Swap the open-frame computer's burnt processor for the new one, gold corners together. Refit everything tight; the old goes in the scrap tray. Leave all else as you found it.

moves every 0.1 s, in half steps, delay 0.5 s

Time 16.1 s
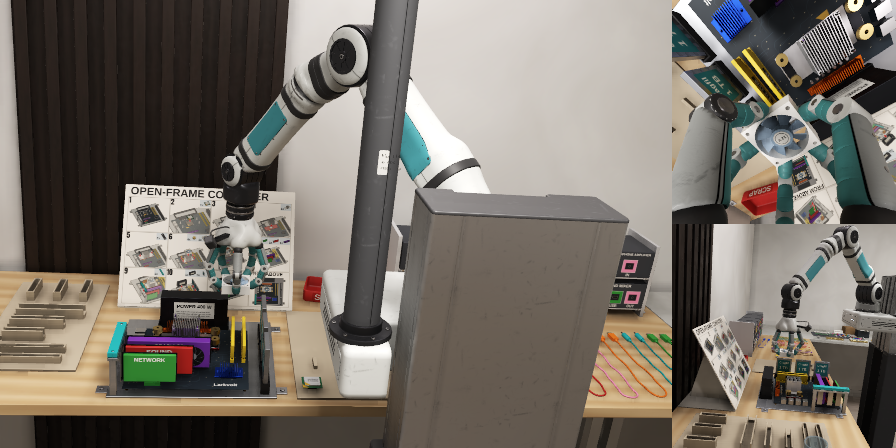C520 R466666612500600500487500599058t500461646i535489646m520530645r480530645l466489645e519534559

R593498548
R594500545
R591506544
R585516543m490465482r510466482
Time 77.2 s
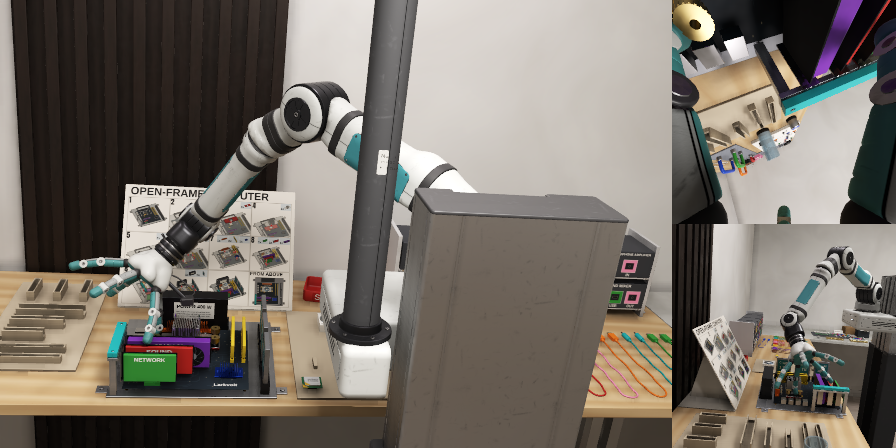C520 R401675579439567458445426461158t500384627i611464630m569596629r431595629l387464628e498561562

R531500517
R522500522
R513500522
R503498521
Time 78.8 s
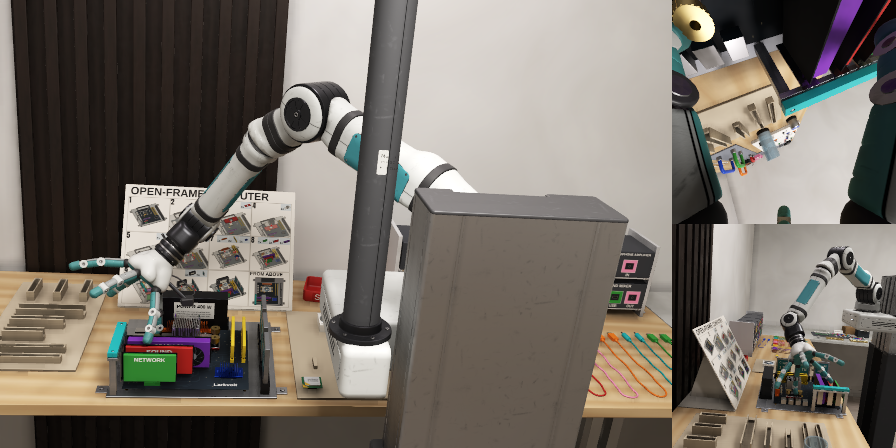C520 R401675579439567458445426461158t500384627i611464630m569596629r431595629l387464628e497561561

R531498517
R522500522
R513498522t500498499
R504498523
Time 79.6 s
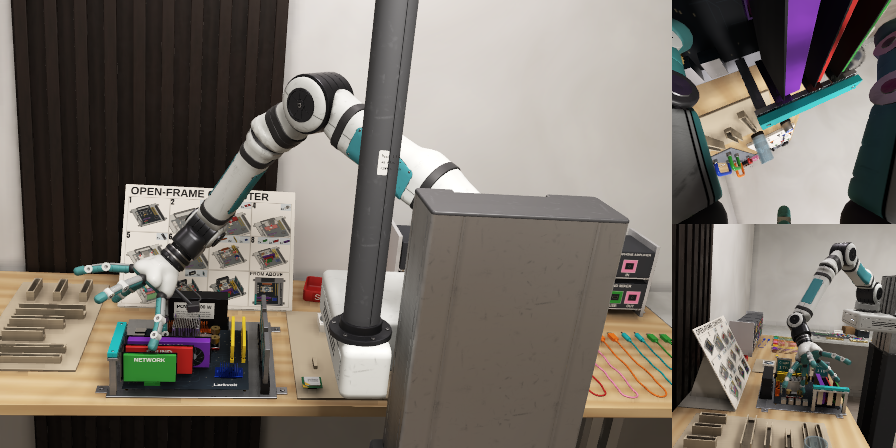C520 R407676575439567458444426463158t500384627i611464630m569596629r431595629l387464628e500557561

R476496495
R476496495
R477494497
R487494498
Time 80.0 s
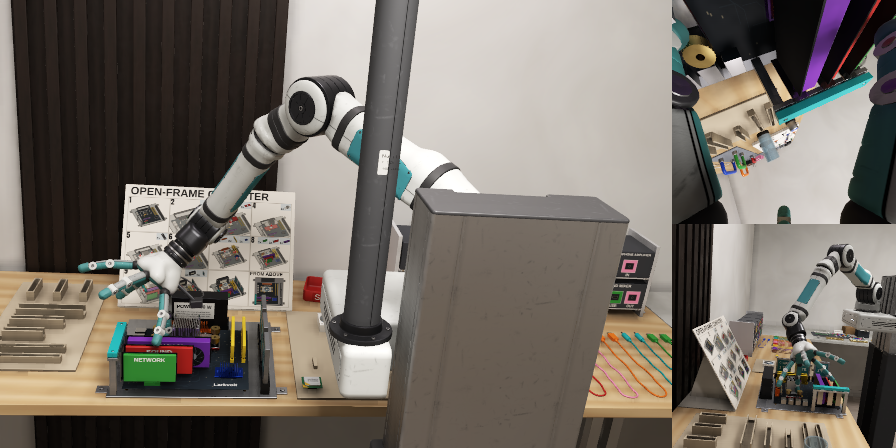C520 R406676580439568459444426462158t500382627i611464630m569596629r431595629l387464628e500559563

hold
hold
hold
hold
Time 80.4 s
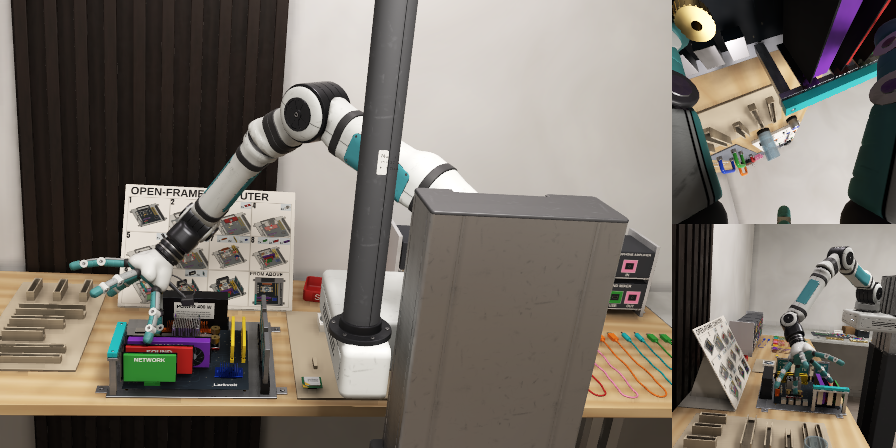C520 R401675580439567458445426461158t500383627i611464630m569596629r431595629l387464628e498562562

R502492499t500504503i496501503m498497503r502497503l504501503
R502486499t500507506i492502505m495493505r505493505l508502505
R504480500t500510509i489503507m493491507r507491507l511503507
R504480500500502500500t500511509i489504508m493490508r507490508l511504508
R506478499502518496500t500512509i489503508m494491508r507491508l511504508
R508476498506536490500t500512508i490503507m494491507r506491507l510503507
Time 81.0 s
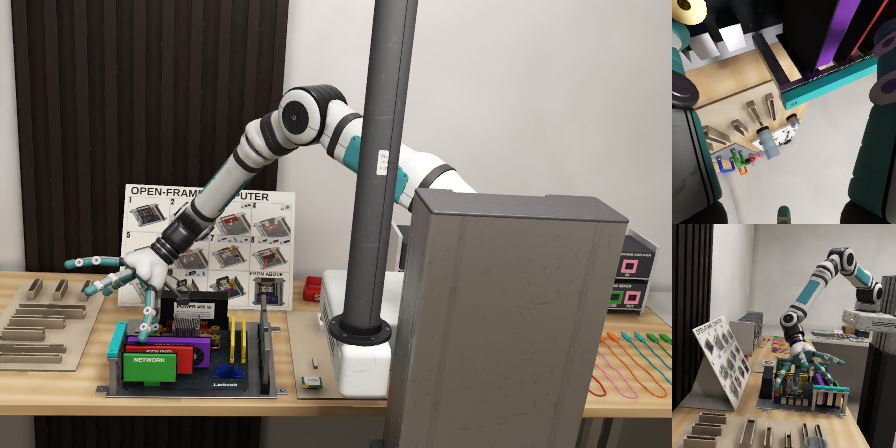C520 R400675580439567458445426462158t500383627i611464630m569596629r431595629l387464628e498562562

R513470499509544483500t500511507i489503507m494491507r506491507l510503507
R516470500511544475500t500510506i489504506m493491507r507491506l510503507
R518476503510536473500t500509504i489504504m493490505r507491504l511504505
R519482505506530475500t500508502i489504502m493490503r507490502l512504503
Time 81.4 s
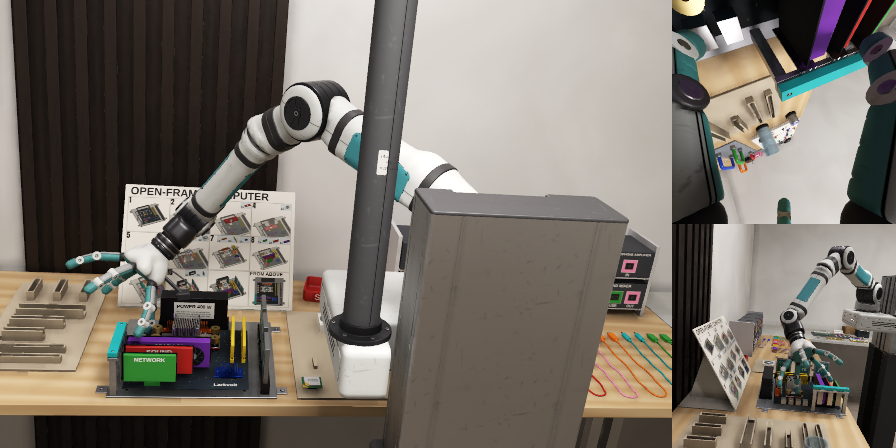C520 R400672581438567460444426463158t500394637i600468638m562586637r438585637l399467636e499557560

R520486507505528476500t500507501i490503501m493490501r506492501l512504501
R518486508504526475500i490503500m494491500r505492500l510503500
R520492507501524474500t500504500i490503500m494492500r506492500l509503500
R521494508502524476500t500505500i490503500m494492500r506492500l509503500
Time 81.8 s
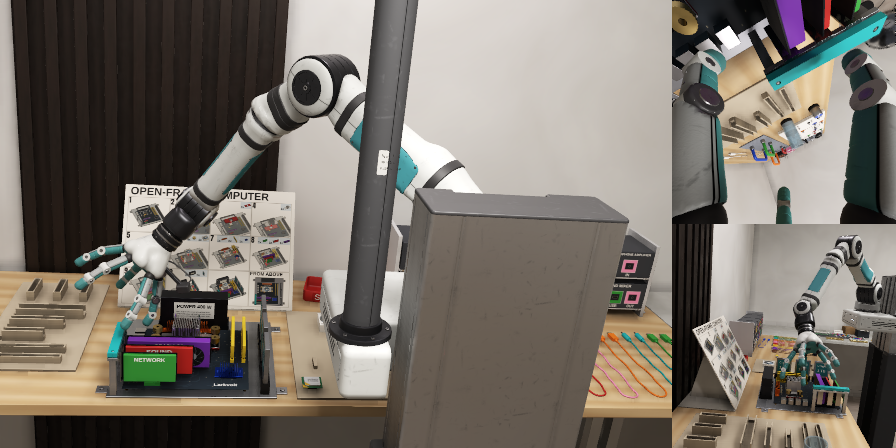C520 R402667581438576481427436478158t500406645i589471645m556577644r445576644l409470644e501546554

R524494509501526474500t500507500i490503500m494492500r506491500l510503500
R530496512498532469500t500509500i490503500m494492500r507491500l511503500
R538498517495538464500t500510500i490504500m494492500r507491500l511503500
R543498521495542464500t500510500i490504500m494491500r507491500l511504500
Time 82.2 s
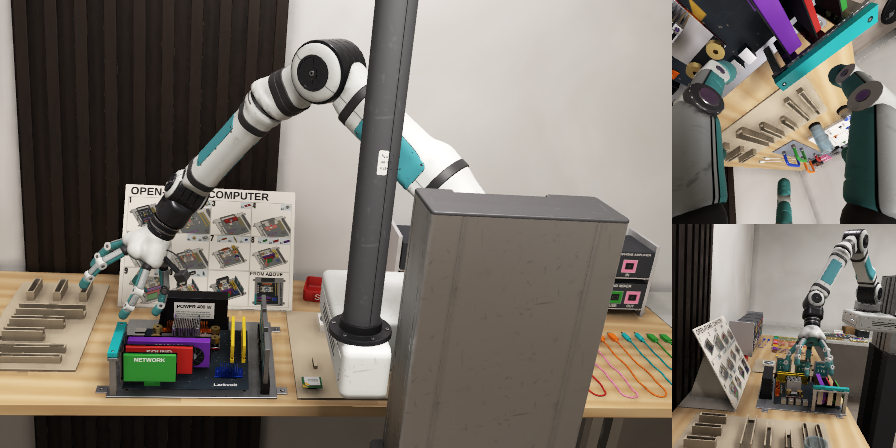C520 R406664583451587496413451493146t500416647i575475647m547564647r453565647l424475647e503541548

R545496525491544466500t500509500i489504500m494491500r507491500l511504500
R548498523491546473500t500509500i489503500m493491500r507490500l511504500
R548498523492546482500t500509500i495501500m497496500r503496500l505502500
R547498521494544490500t500510500i495501500m497496500r503496500l505502500
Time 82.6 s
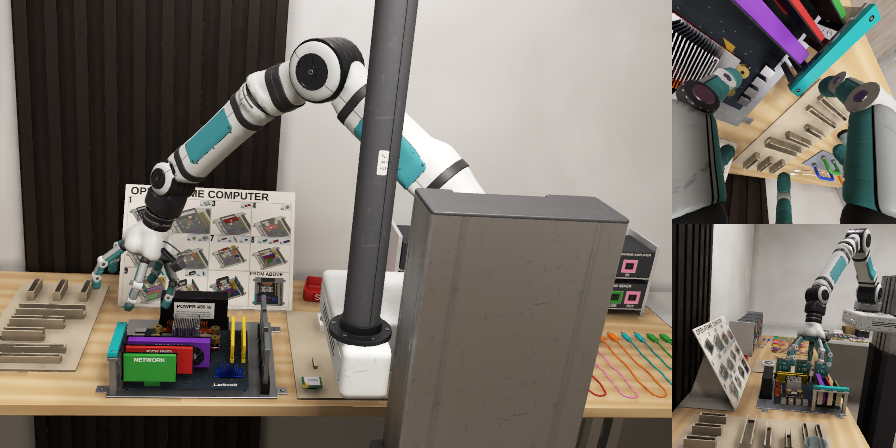C520 R412664586470595503405470511125t500424647i563479647m540555647r460554647l435479647e502541546

R546502519497544495500t500509500m497497500l503501500
R541508515499546498500t500509500
R535514516500546500500t500508498i488504497m492489497r508489497l513504497
R529518513500544500500t500501500i500500499m499499500r500499500l501500500
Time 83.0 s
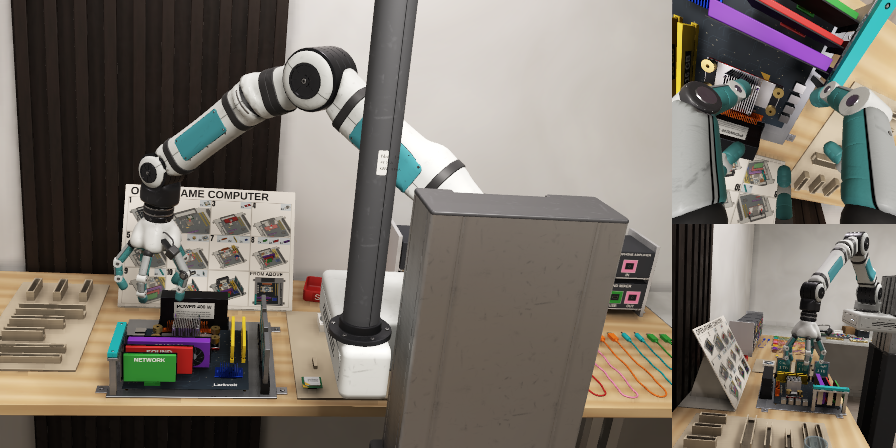C520 R423664592497600502412496547097t500437647i550484647m532543647r469542647l449484647e500545549

R521522508500544500500t500501500i502500500m501501500
R516522504500544500500
R511520503503544501500
R507518500503544501500
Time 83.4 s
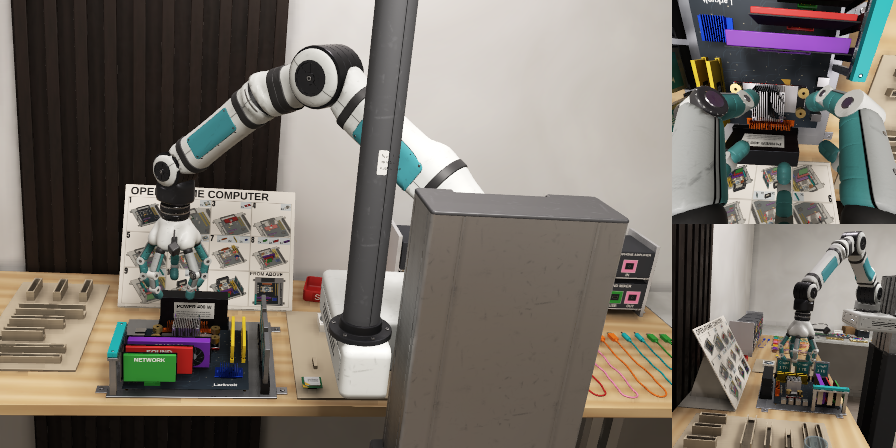C520 R432665596500600500433500574084t500448647i546485647m529540647r471540647l453485647e503543552

R505516497500542500500
R503514498500530500500
R503512501
R502508499
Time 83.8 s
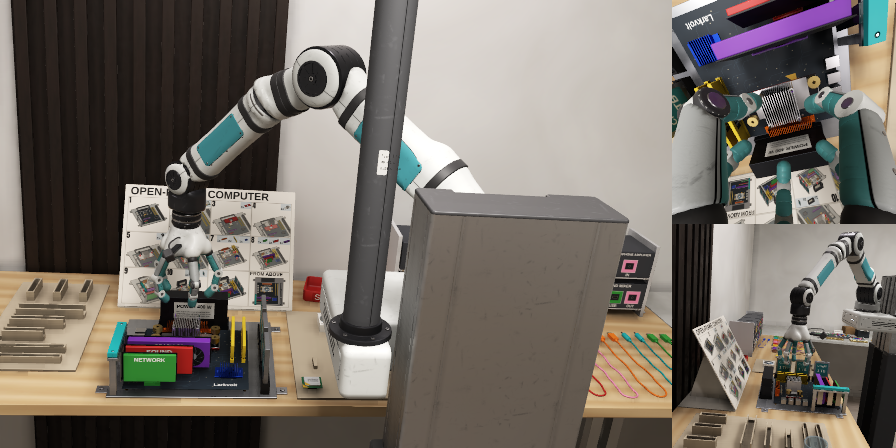C520 R436670598500600500461500592081t500450647i546485646m528539647r471539647l454485647e503544553

hold
hold
R503524498
R504548500498500501500
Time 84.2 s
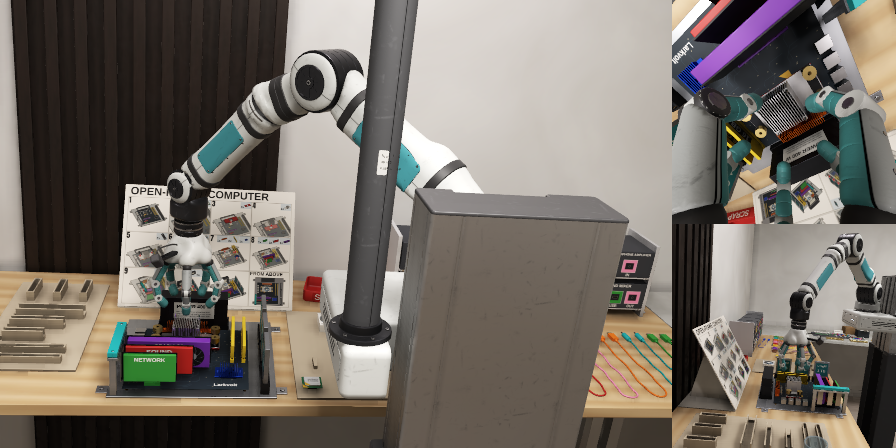C520 R437674598501600500487500599081t500451647i546485647m528539647r471539647l454485647e502546554

R504548500
R502530499
R502522496
R502518496
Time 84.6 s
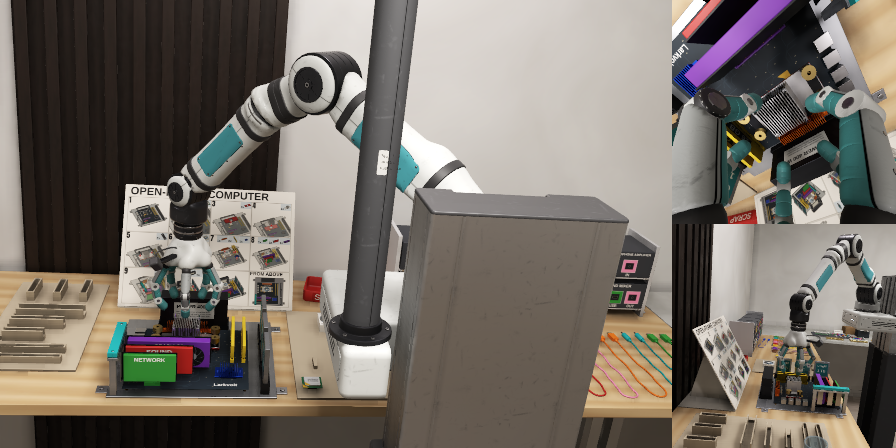C520 R437676598500600500486500599081t500451647i546485647m529539647r471539647l454485647e501548555

R502510499
hold
hold
hold
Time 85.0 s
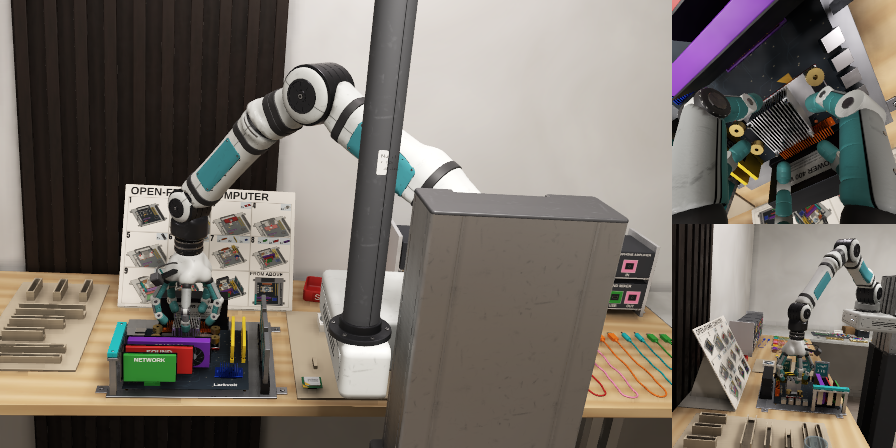C520 R437685598500600499486501599081t500451647i546485647m529539647r471539647l454485647e499552556

Rt500504500i497501500m498497500r502497500l504501500
Rt500506500i495501500m497496500r503496500l505502500
Rt500506500m497496500r503496500l505502500
Rt500506500i495501500m497496500r503496500l505502500
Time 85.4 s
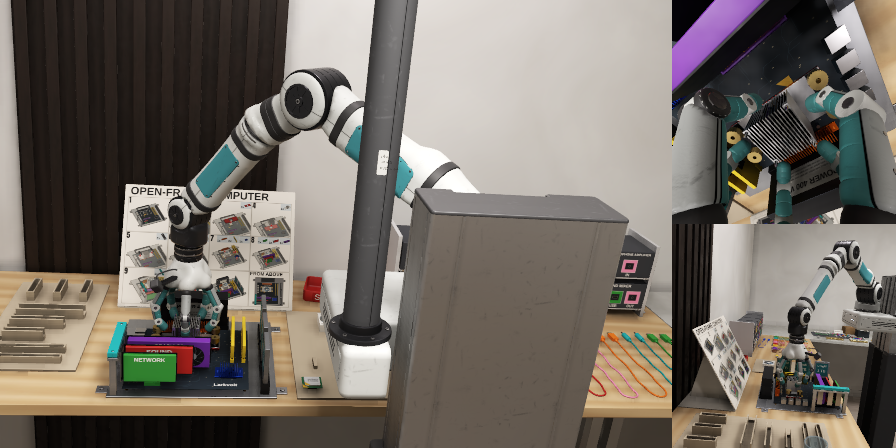C520 R437688598500600500486500599081t500451647i546485647m529539647r471539647l454485647e498554557

Rt500506500i495502500m497496500r503496500l505502500
Rt500506500i495502500m497496500r503496500l505502500
Rt500501500i495502500m497496500r503496500l505502500
Ri495502500m497496500r503496500l505501500
Rt500500499i495501500m497496500r503496500l505501500
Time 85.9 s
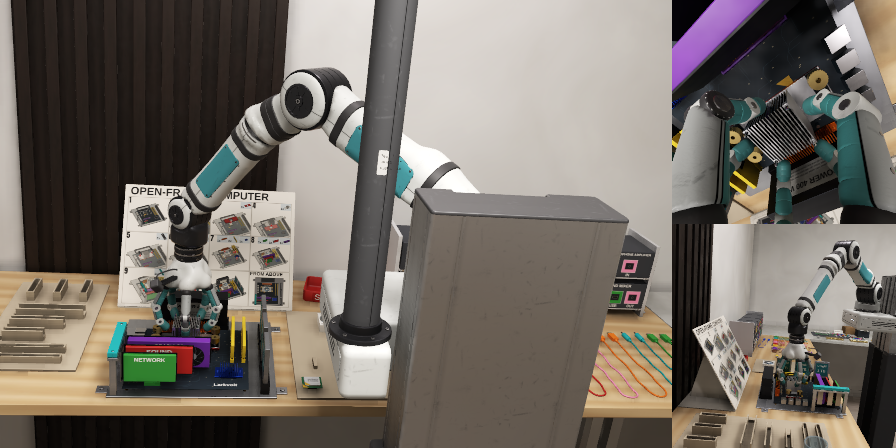C520 R437688598500600500486500599072t500456647i542486647m526536647r474536647l458487647e498554557

Ri495501500m497496500r503496500l505501500
Rt500505498i495501498m497496498r503496498l505502498
Rt500513496i485505494m492488494r509488494l515505493
Rt500520493i476508489m487480489r514480489l525508488
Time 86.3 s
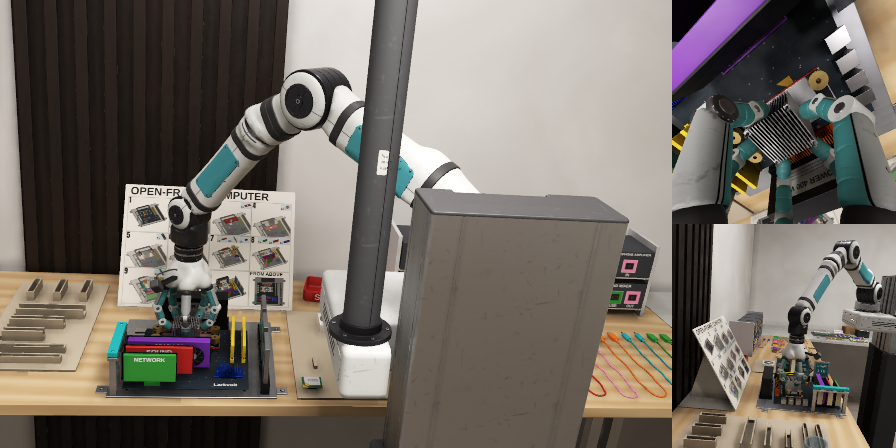C520 R437688598500600500486501599061t500460647i536488647m522531647r477531647l464489647e498554557

Rt500521492i473509487m486478488r514478488l527508487
Ri474508487m488478489r511478489
Rm491479490r509478490
Rm492479490r508478490
Rm493478490
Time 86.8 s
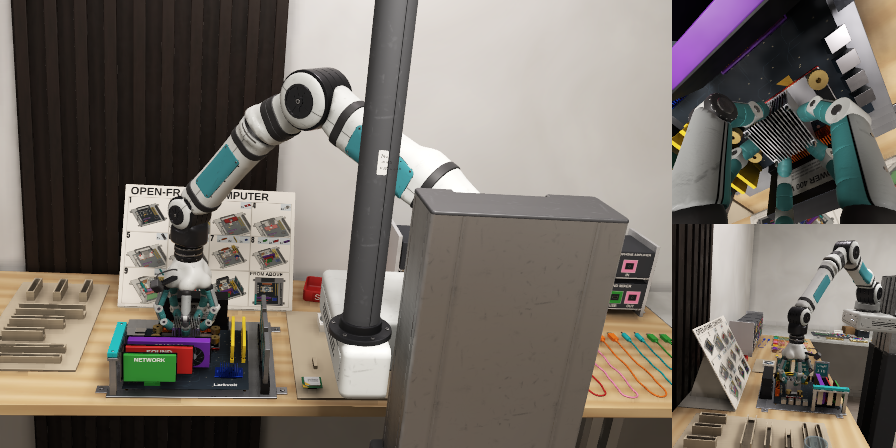C520 R437688598500600499486501599054t500462646i534490646m518528645r482528646l467490646e498554557

hold
Rt500521492m494478490r507478490
R502492499
R502488499t500520492i474507487r506477490l527507487
R503488498498500501500m495477490r505477490
R503490498
hold
Rt500521492i474508487m496477491r504477490
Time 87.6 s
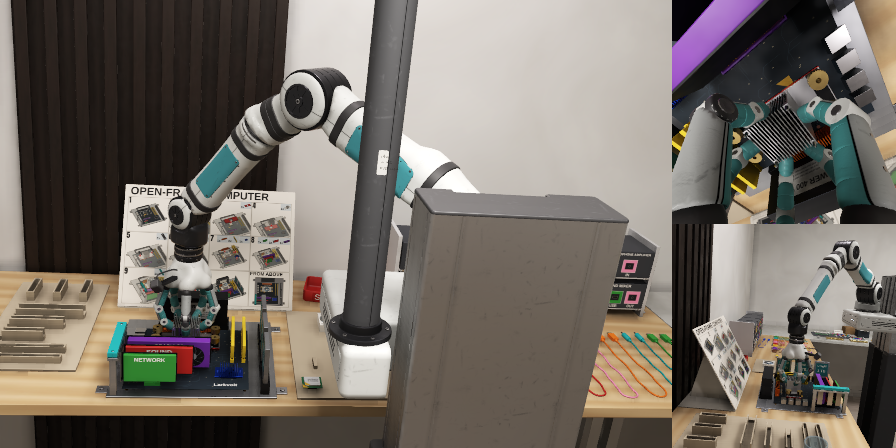C520 R437688598500600499486501599052t500462646i533490646m517528645r483527645l467490646e498554557

hold
hold
R502488499m497477491r503477491
R502480499
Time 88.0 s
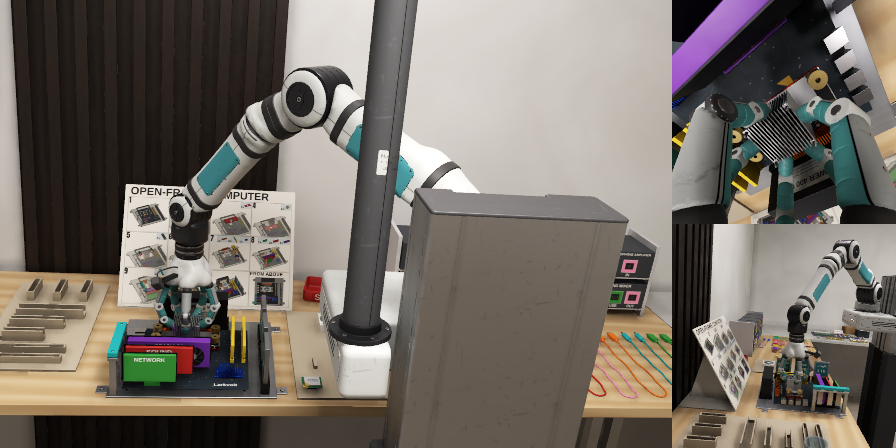C520 R437686598500600499486501599052t500461646i533489646m517527645r483527645l467489646e499553557

R502476499499500498500
R502476499i473508487m499477491r502476491l527508486
R502468499
R502466499
R502476499i473509486m500477491r500476491
R503490498
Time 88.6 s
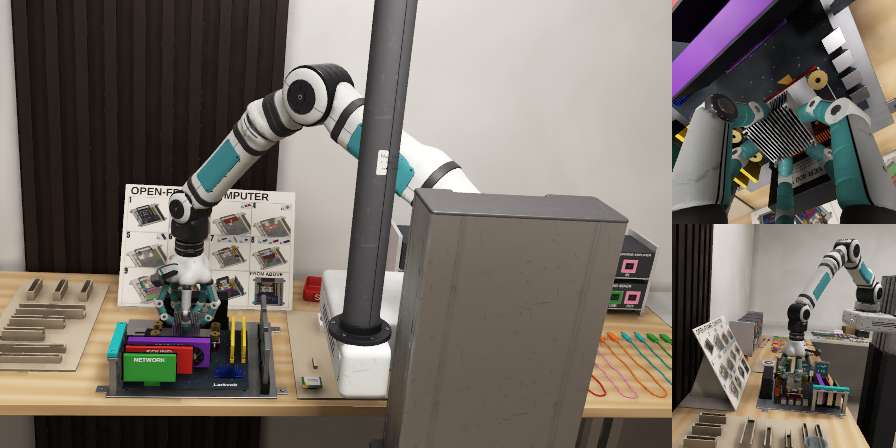C520 R437684598500600498486502599052t500461646i533489646m517527645r483527645l467489646e500552556

hold
hold
R503450498m501477492r499476491l528509486
R512406500
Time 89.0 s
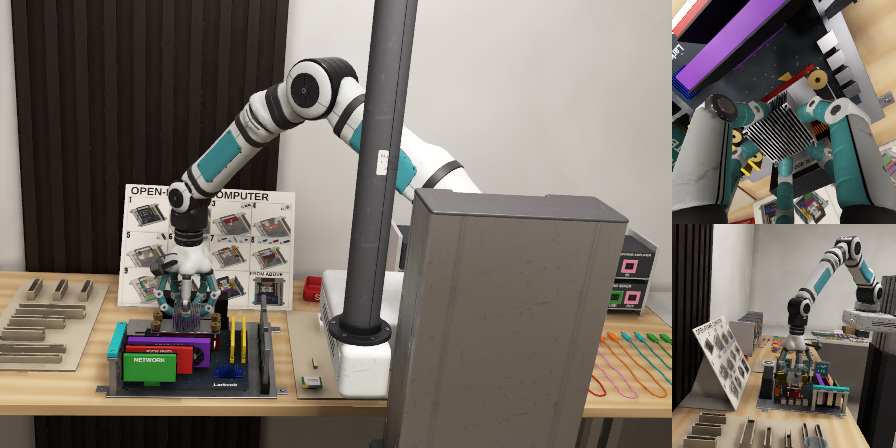C520 R437679598501600498486502599052t500461646i533489646m517527645r483527645l467489646e501549556

R537400508
R568428518
R590460526
R600484527
R604496527500500500500
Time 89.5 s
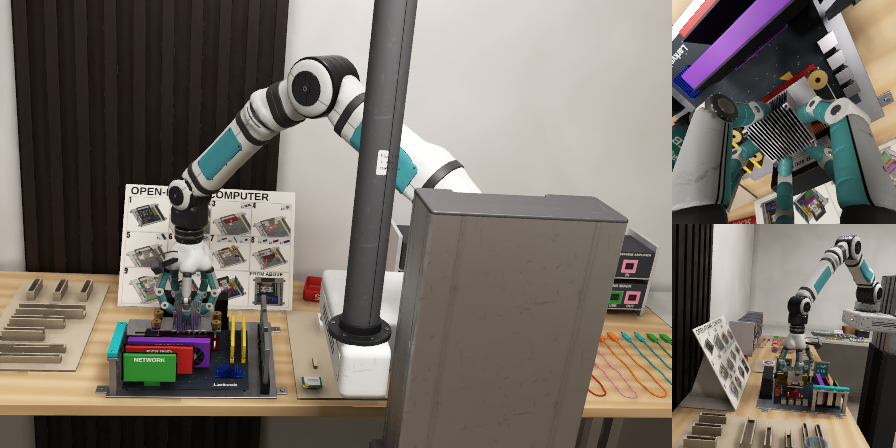C520 R437672598501600498486502599052t500461647i533489646m517527645r482527645l467489646e504543554

R607496528
R607496528
R606496526
R604496527
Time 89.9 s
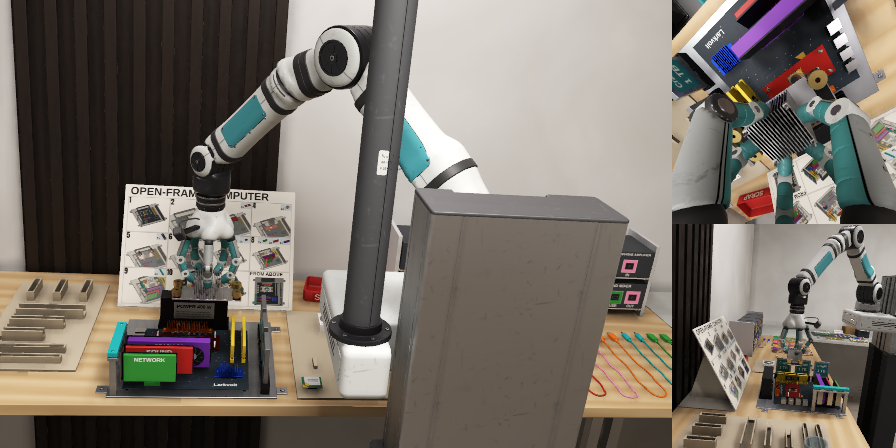C520 R453660602500600498486502599052t500461647i533489646m517527645r482527645l467489646e516532553

R605496529i472508486m502477492r499477492
R605496529500500500500
R607496528
R604502527
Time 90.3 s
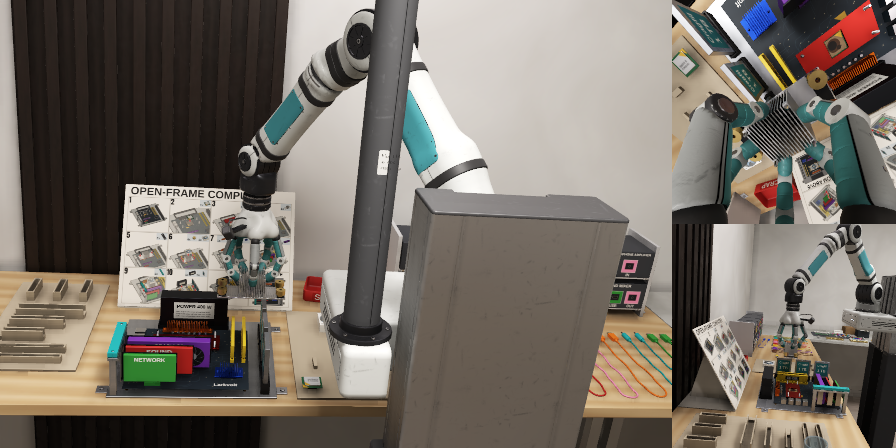C520 R473660608500600498486502599052t500461647i533489646m517527645r482527645l467489646e524527555

R599514526
R573538518
R544560511
R521574504
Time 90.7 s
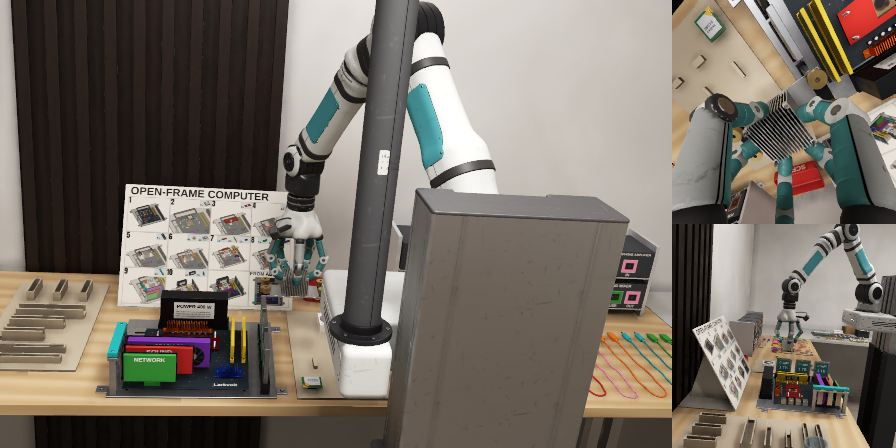C520 R498660615500600498486502599052t500461647i533489646m518527645r482527645l467489646e537522557

R507576500i472508485m502478492l528508485
R502576499
R501570497
R502546496
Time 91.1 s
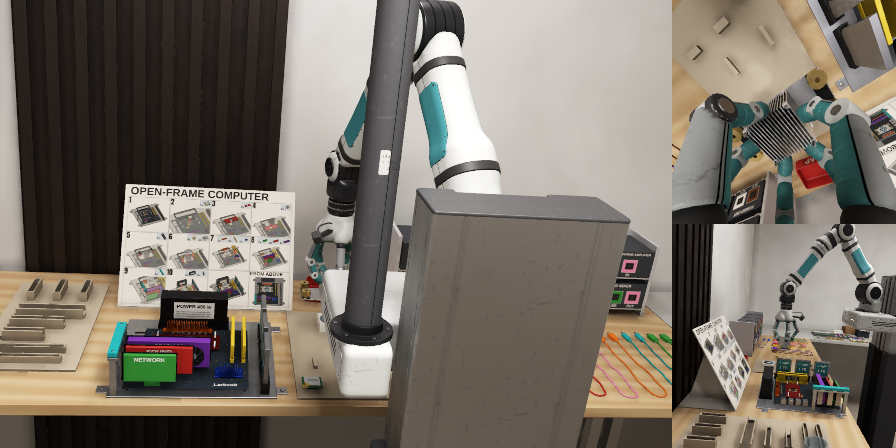C520 R517666619499600498486502599052t500461647i533489646m518527645r482527645l467489646e542525564

R502520499
R502506499
R502506499
R502506499
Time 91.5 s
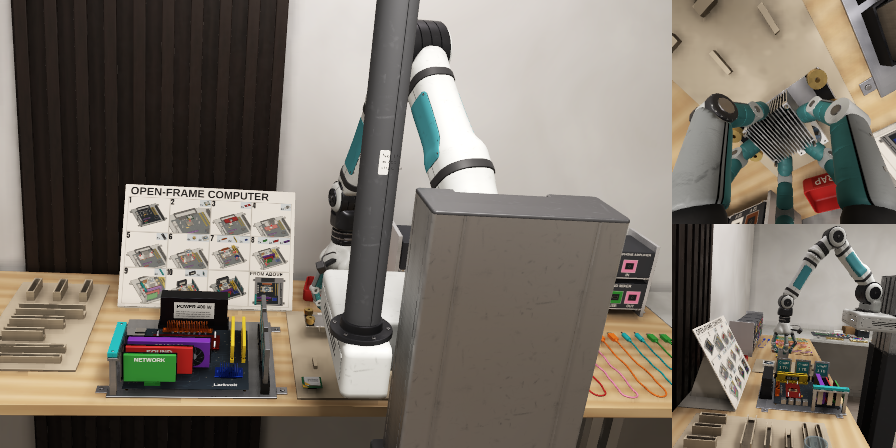C520 R518684620500600498486502599052t500461647i533489646m518527645r482527645l467489646e538535573

R502506499
hold
Ri472507485m502478493r498478492l529507485
hold
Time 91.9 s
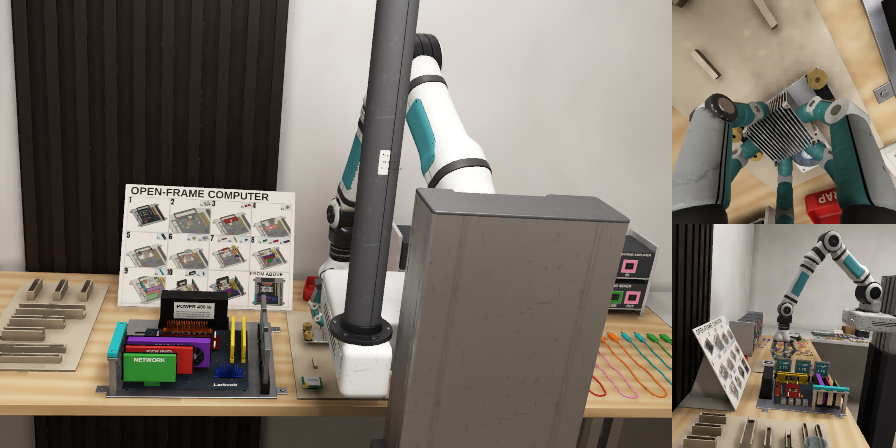C520 R518689620500600498486502599052t500461647i533489646m518527645r482527645l467489646e537537575

hold
R503500498t500511496i485504494m499490497r501490497l515504494
Rt500501500i499500500m500500499r501500500l500501500
Rt500499500i501500500m501500500r499500500l499500500
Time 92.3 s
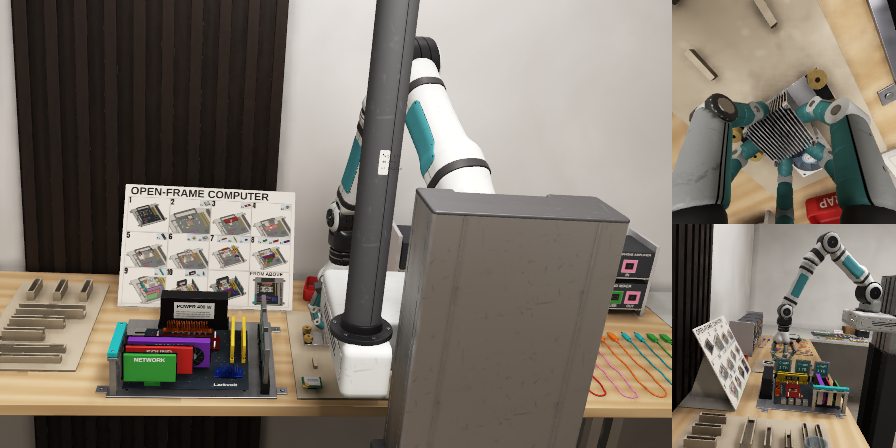C520 R518691620500600498486502599052t500461647i533489646m518527645r482527645l467489646e537539576

Rm501500500r499500500
Rt500499500m501500500r498500500
R501498497i500500499r498500500l499500500
Rt500496500i504498500m504504500r496504500l495498500
Rt500492499i509497500m509509500r491509500l490496500
Rt500494500m509509501r491509501l491497500
Rt500498500i505499501m506506501r494506501l495498500
Rt500502500i502500500m502502501r498502500
hold
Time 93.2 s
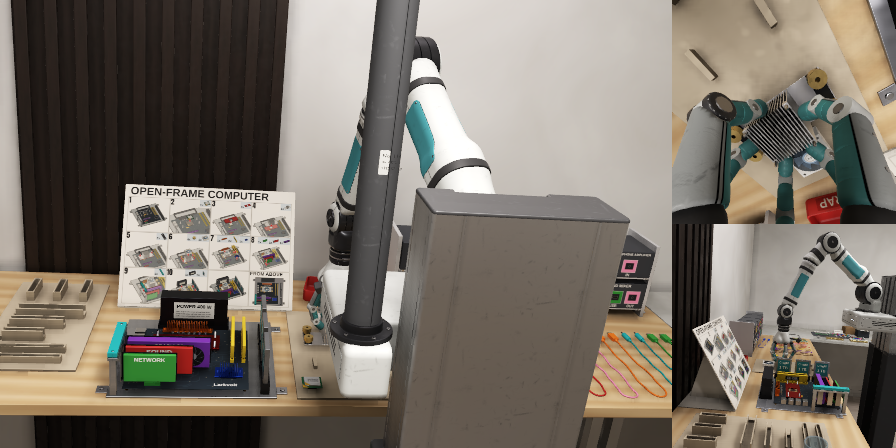C520 R518691620500600498486502599058t500458647i536488646m518529646r481529646l465489646e537539576

hold
hold
hold
hold
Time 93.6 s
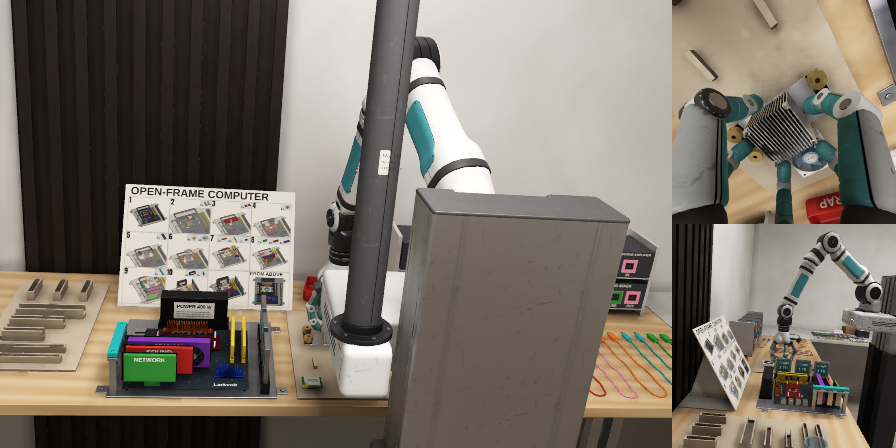C520 R518691620500600498486502599076t500453647i544486647m527538647r473537646l456485647e537539576

R503490498
R503478498
R502460499
R502442499
R502444499
R503470498
hold
R502500499
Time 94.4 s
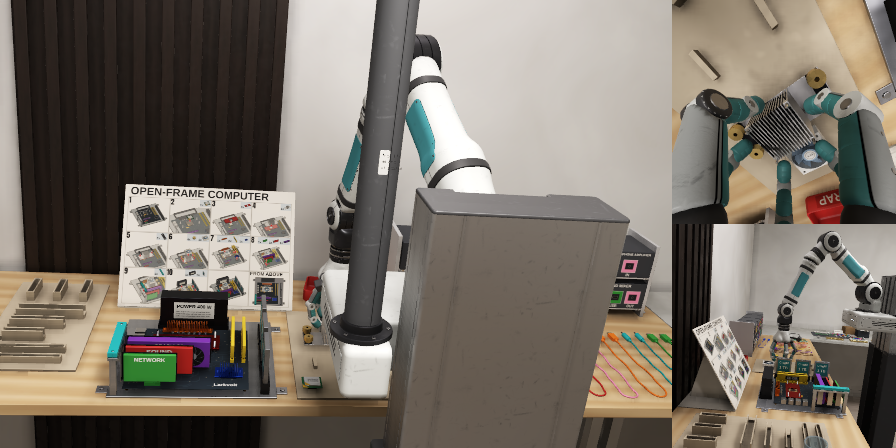C520 R518689620500600498486502599076t500454646i544486646m527538647r473537646l456485647e537537575

hold
hold
Rt500507500i494502501m498497500r502497501l506502501
Ri495501502l504502502
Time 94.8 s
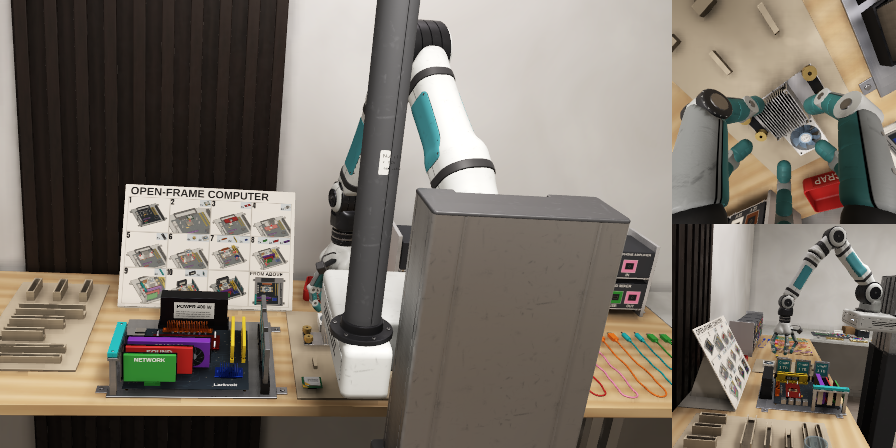C520 R518680620500600498486502599076t500454646i544486646m527538647r473537646l456485647e540531570

Rt500506500l504502501
Ri495501501r501499500l504502501
Ri495502501l505502501
hold
Ri495502501l505501501
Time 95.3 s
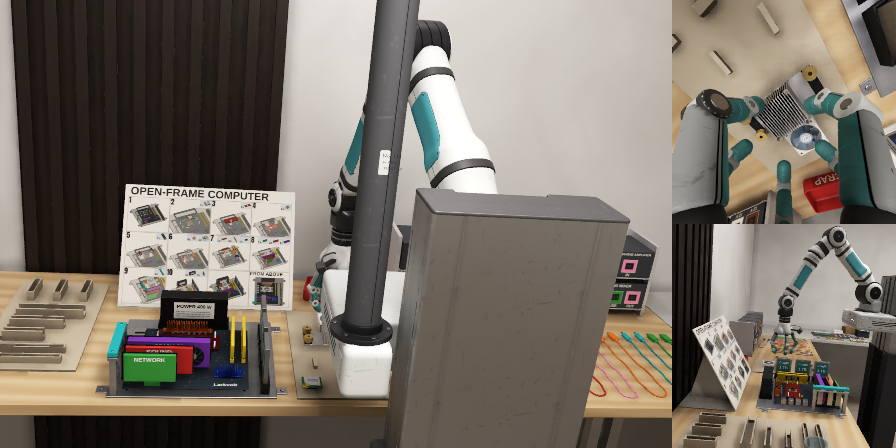C520 R518680620500600498486502599074t500455647i543486647m527537647r473537646l457486647e540531570

Ri495501501l505501501
Ri495501501l505501501
Ri495501501l505502501
Ri495502501l505502501
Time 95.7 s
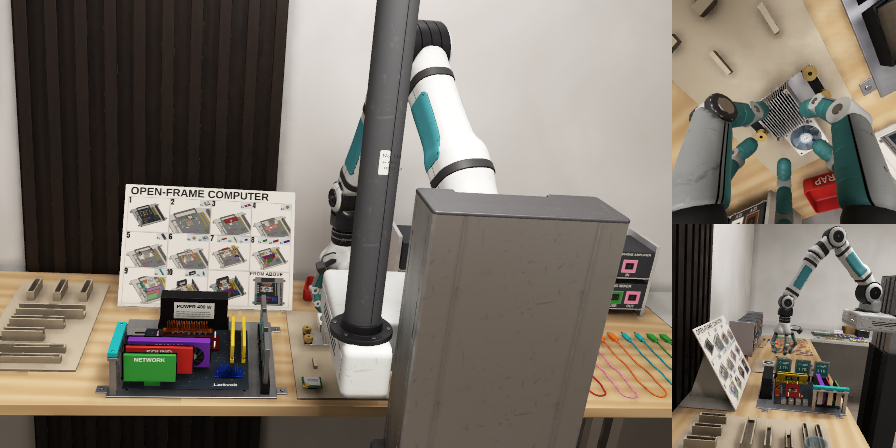C520 R518680620500600498486502599067t500461646i536488649m525535647r475535647l463488649e540531570

Ri495502501l505502501
R499492498i495502501l505502501
R483462494i495502500l505502500
R462434487i494502500l505502500
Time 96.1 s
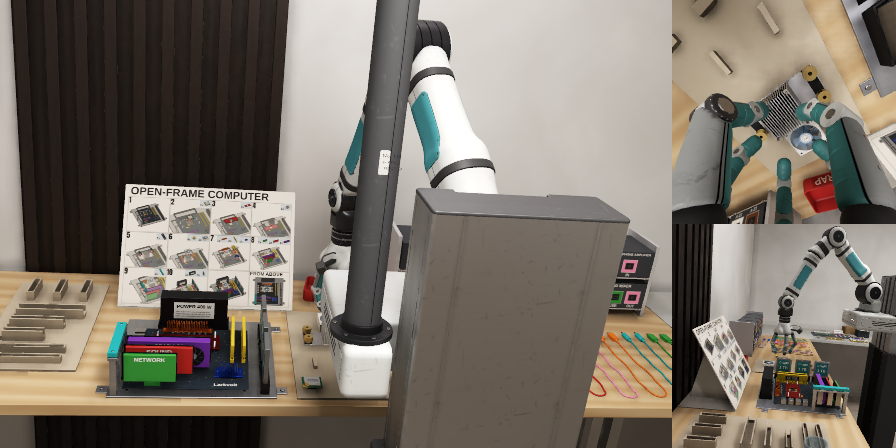C520 R518680620500600498486502599067t500461646i531490650m525535647r475535647l468489650e540531570

R436444477i493502499l507502499
R413472470501500502500i493502499l507502499
R401492470i492503498l508502498
R401498470i491503497l508503498
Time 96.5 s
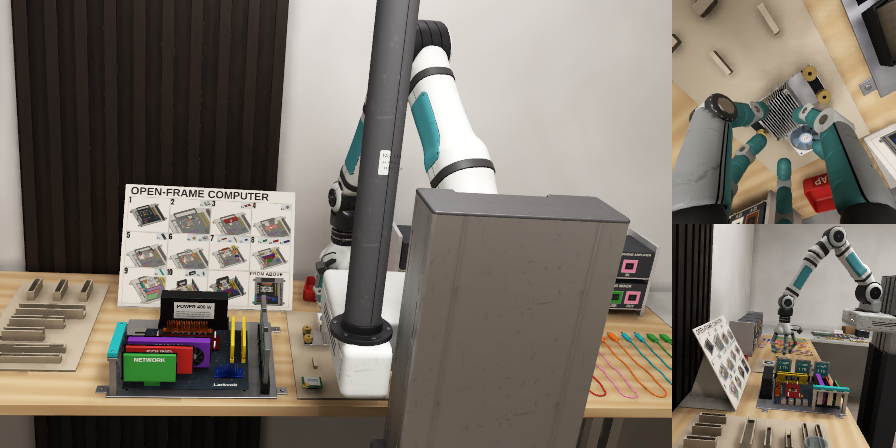C520 R517679620500600498486502599067t500461646i526491651m525535647r475535647l473491651e539530568

R403498469500500500500i491503497l508503497
R404498466i493502497l508503497
R404498466501500502500
R403498469
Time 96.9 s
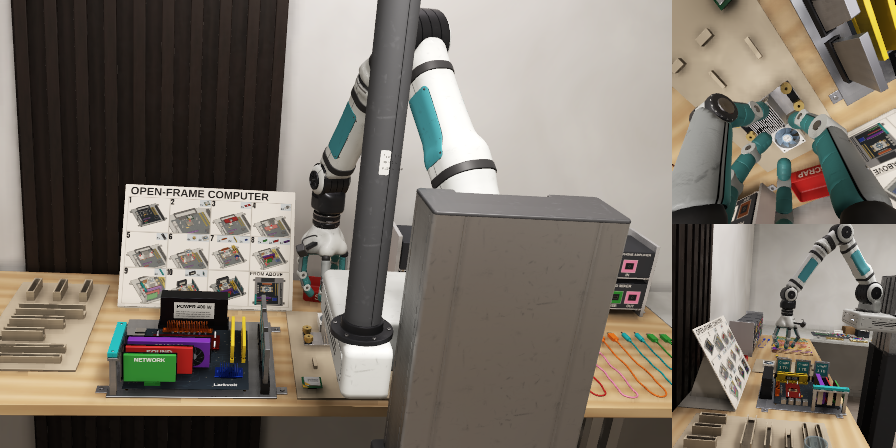C520 R504669616500600499486501599067t500461646i520494651m525535647r475535647l480493651e536526562

R403498469
R403498469
R403498469
R403500469
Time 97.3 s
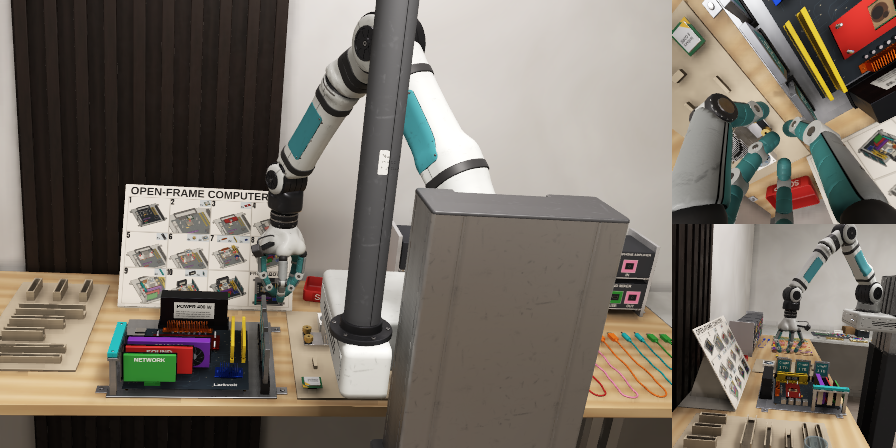C520 R482669610500600499486501599067t500461647i510497648m525535647r475535647l489497648e525529559

R410518469501500502500
R422540474
R453566483
R480578493
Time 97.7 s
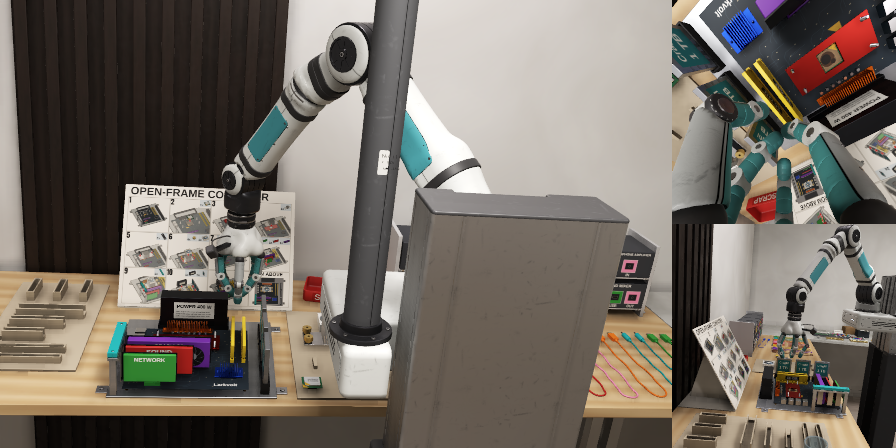C520 R457669603500600499486501599067t500461647i508497647m525535647r475535647l492498647e512536555

R496552498
R503516498
R503498498
hold
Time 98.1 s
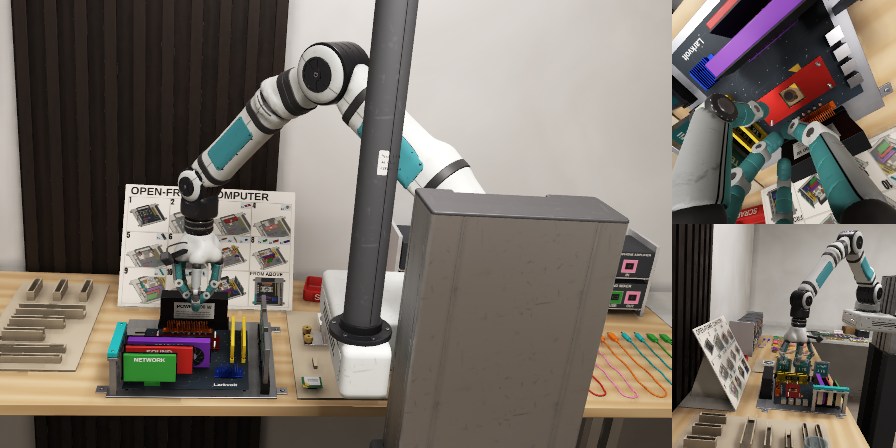C520 R438676597500600500486500599067t500461647i508497647m525535647r475535647l492498647e501547554

R502502499
R503526498
R503548498502500499500
R502542499
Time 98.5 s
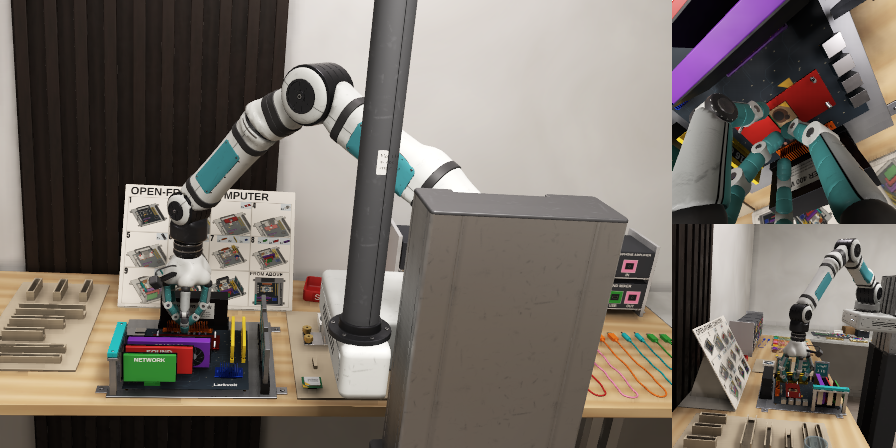C520 R437685597500600500486500599067t500461647i508497647m525535647r475535647l492498647e499552556

R502522499
R503512498
R503510498
R502506499
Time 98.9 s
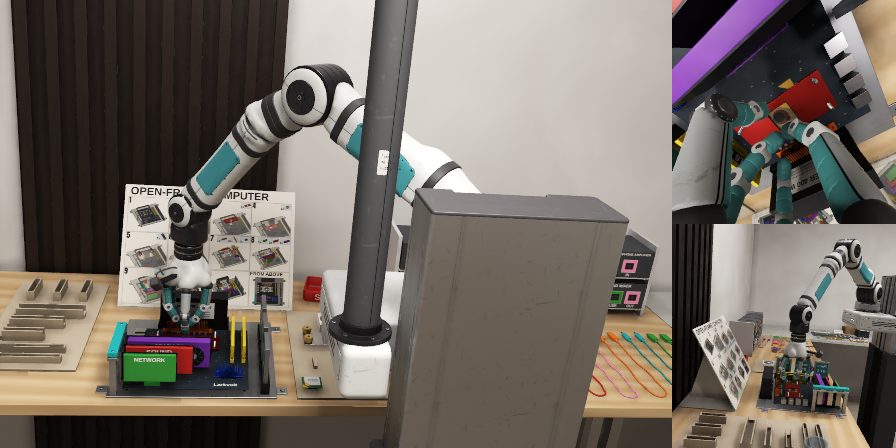C520 R437687597500600500486500599067t500461647i508497647m525535647r475535647l492498647e498553556

hold
hold
hold
Rt500510500m496494500r504494500
